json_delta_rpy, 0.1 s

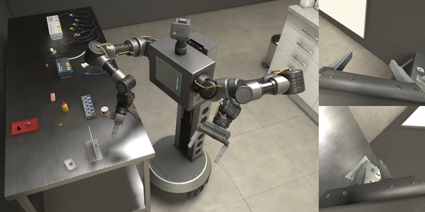R 536 40 137, 62 27 -74, 41 69 59, 36. L 397 516 373, 87 21 -44, 23 -97 -2, 110. Base. Camera 962 913 1291, -46 -54 -70, -77 64 1

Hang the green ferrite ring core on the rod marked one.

{"done": true}
